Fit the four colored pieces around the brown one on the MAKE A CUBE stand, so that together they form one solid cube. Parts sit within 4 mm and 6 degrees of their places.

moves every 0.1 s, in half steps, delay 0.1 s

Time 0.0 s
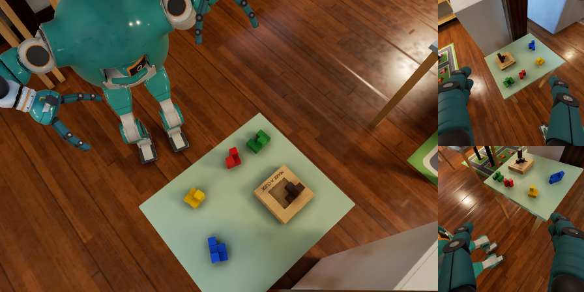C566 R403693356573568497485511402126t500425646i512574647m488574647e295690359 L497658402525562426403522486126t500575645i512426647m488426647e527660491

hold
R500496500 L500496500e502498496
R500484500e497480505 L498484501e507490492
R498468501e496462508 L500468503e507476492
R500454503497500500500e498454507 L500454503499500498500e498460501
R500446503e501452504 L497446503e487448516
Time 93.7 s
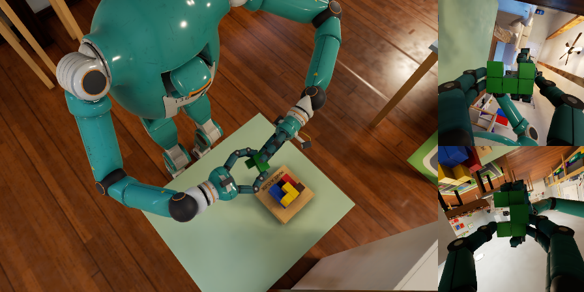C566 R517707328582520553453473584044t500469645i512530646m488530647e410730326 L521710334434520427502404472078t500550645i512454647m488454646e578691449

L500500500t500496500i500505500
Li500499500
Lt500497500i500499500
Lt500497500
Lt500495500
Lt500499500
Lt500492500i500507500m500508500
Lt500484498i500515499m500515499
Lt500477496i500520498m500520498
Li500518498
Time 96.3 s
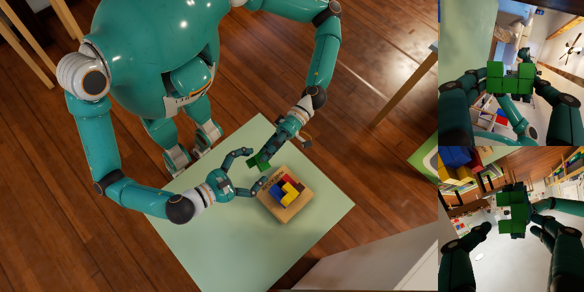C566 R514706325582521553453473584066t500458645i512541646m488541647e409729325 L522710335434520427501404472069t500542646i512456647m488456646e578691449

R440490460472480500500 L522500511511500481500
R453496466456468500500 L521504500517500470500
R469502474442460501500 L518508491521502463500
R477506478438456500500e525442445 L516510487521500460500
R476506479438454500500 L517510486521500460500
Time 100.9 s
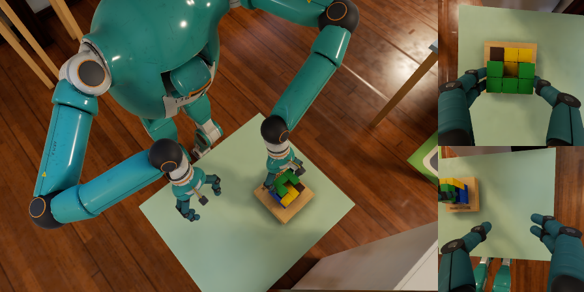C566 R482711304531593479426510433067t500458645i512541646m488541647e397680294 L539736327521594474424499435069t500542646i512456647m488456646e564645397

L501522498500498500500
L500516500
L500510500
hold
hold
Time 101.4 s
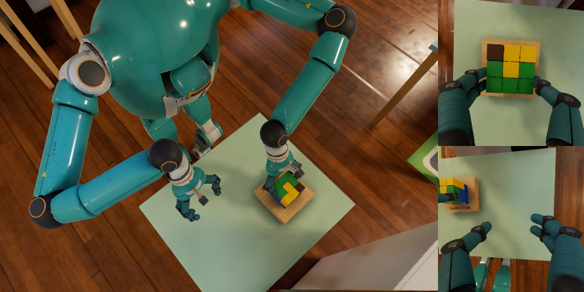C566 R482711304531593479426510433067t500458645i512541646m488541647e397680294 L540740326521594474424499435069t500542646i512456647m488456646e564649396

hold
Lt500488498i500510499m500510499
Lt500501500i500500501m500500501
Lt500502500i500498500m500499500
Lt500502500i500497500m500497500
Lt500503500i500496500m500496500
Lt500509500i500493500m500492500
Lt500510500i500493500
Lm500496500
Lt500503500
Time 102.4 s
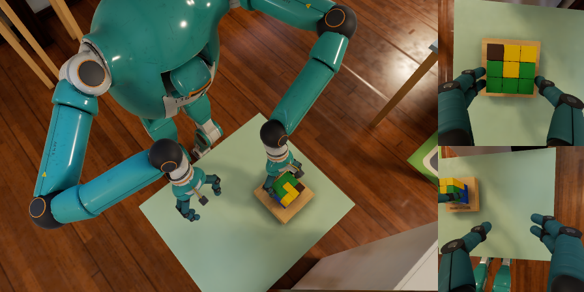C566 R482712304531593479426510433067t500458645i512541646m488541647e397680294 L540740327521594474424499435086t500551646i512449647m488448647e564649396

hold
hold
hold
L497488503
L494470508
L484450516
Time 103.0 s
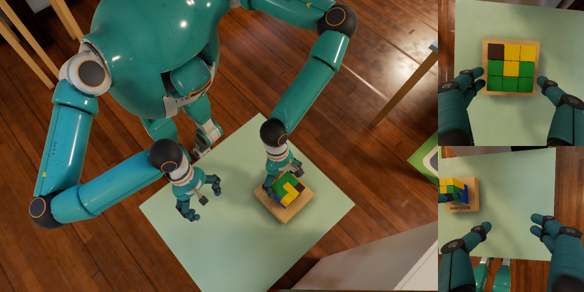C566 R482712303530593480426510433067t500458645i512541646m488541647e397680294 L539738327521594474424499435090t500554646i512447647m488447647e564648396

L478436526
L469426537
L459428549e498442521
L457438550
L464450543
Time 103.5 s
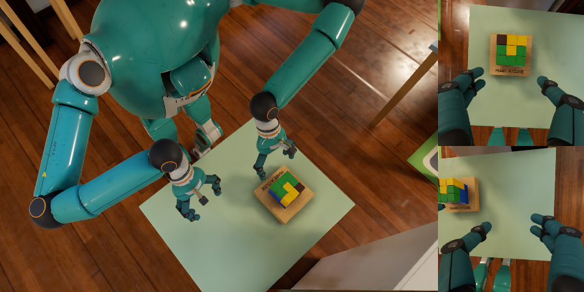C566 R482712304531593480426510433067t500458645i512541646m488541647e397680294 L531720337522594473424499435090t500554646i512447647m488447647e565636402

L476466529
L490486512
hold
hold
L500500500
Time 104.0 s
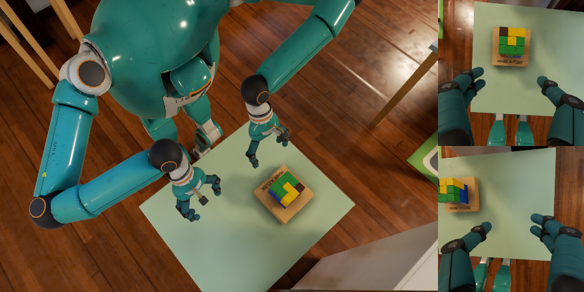C566 R482712303530593479426510434067t500458645i512541646m488541647e397680294 L527714342521594474424499435090t500554646i512447647m488447647e564630404

hold
hold
hold
hold
hold
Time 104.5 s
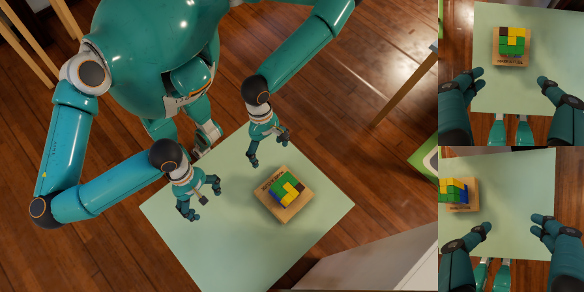C566 R482711303531593479426510433067t500458645i512541646m488541647e397680294 L527714342521594474424499435090t500554646i512447647m488447647e565630404

hold
hold
hold
hold
hold
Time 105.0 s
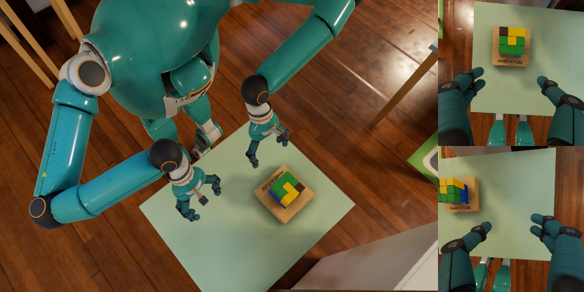C566 R482711304531593479426510433067t500458645i512541646m488541647e397680294 L527714342521594474424499435090t500554646i512447647m488447647e565630404

done
